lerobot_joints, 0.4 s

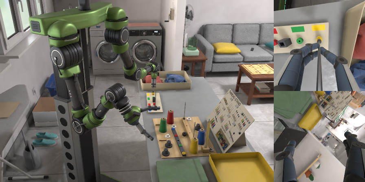R joints 6 5 138 4 -106 -76, 540 -168 1231, 62 61 -50, -20 73 65, 126, tips 0 -75 146, 12 74 147, -12 74 147. L joints 90 24 64 -17 -51 -152, 56 813 901, 0 0 -100, -37 93 0, 0, tips 0 6 146, 12 -9 147, -12 -4 145. Torso joints 763. Base. Camera 1007 -1124 1932, -45 77 -45, 87 50 0
{"right_j1.pos": 6.2, "right_j2.pos": 5.3, "right_j3.pos": 137.9, "right_j4.pos": 3.6, "right_j5.pos": -106.0, "right_j6.pos": -76.4, "right_grip.pos": 100, "right_thumb_x.pos": 0.0, "right_thumb_y.pos": -74.9, "right_thumb_z.pos": 145.6, "right_index_x.pos": 11.5, "right_index_y.pos": 73.7, "right_index_z.pos": 146.7, "right_middle_x.pos": -11.5, "right_middle_y.pos": 73.7, "right_middle_z.pos": 146.7, "left_j1.pos": 90.0, "left_j2.pos": 23.6, "left_j3.pos": 64.0, "left_j4.pos": -17.5, "left_j5.pos": -51.0, "left_j6.pos": -151.9, "left_grip.pos": 0, "left_thumb_x.pos": 0.0, "left_thumb_y.pos": 6.4, "left_thumb_z.pos": 145.8, "left_index_x.pos": 11.5, "left_index_y.pos": -8.6, "left_index_z.pos": 146.9, "left_middle_x.pos": -11.5, "left_middle_y.pos": -4.2, "left_middle_z.pos": 145.3, "t1.pos": 763.3, "forward.pos": 0.0, "left.pos": 0.0, "turn_left.pos": 0.0}

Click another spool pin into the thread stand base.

{"right_j1.pos": 5.9, "right_j2.pos": 5.4, "right_j3.pos": 137.9, "right_j4.pos": 3.3, "right_j5.pos": -106.1, "right_j6.pos": -76.3, "right_grip.pos": 100, "right_thumb_x.pos": 0.0, "right_thumb_y.pos": -74.8, "right_thumb_z.pos": 145.6, "right_index_x.pos": 11.5, "right_index_y.pos": 73.6, "right_index_z.pos": 146.8, "right_middle_x.pos": -11.5, "right_middle_y.pos": 73.6, "right_middle_z.pos": 146.8, "left_j1.pos": 89.9, "left_j2.pos": 24.7, "left_j3.pos": 58.4, "left_j4.pos": -18.7, "left_j5.pos": -46.7, "left_j6.pos": -150.0, "left_grip.pos": 0, "left_thumb_x.pos": 0.0, "left_thumb_y.pos": 2.6, "left_thumb_z.pos": 144.2, "left_index_x.pos": 11.5, "left_index_y.pos": -2.4, "left_index_z.pos": 143.7, "left_middle_x.pos": -11.5, "left_middle_y.pos": -2.7, "left_middle_z.pos": 145.3, "t1.pos": 763.2, "forward.pos": 0.0, "left.pos": 0.1, "turn_left.pos": 0.0}
